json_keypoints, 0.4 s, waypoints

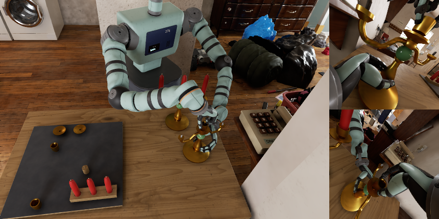R 584 -141 187, -1 0 -100, 47 88 0, 12, tips 5 21 105, 19 54 105, 5 38 58. L 585 -138 51, -14 -95 -26, -99 15 1, 32, tips 13 -15 105, 18 -59 105, 4 -60 105. Base. Camera 884 -623 790, -53 47 -71, 61 79 7
{"right": {"points": [585.0, -141.7, 306.9, 576.0, -155.4, 187.0, 591.1, -126.9, 186.9], "thumb": [4.9, 21.0, 104.9], "index": [19.1, 54.1, 105.1], "middle": [5.3, 37.6, 58.3]}, "left": {"points": [602.1, -23.4, 82.2, 559.2, -134.1, 50.9, 610.4, -141.7, 50.6], "thumb": [13.2, -14.9, 104.7], "index": [17.8, -58.9, 105.1], "middle": [3.9, -59.6, 105.2]}, "base": [0.0, 0.0, 0.000]}

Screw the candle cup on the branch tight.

{"right": {"points": [585.0, -141.8, 307.2, 575.7, -156.1, 187.3, 591.3, -126.5, 187.2], "thumb": [13.5, 18.1, 105.0], "index": [12.2, 57.4, 105.4], "middle": [5.3, 37.6, 57.5]}, "left": {"points": [602.1, -23.2, 82.4, 566.8, -135.0, 50.9, 603.1, -140.4, 50.7], "thumb": [15.4, -36.0, 99.7], "index": [17.1, -46.5, 102.2], "middle": [4.2, -51.8, 102.6]}}
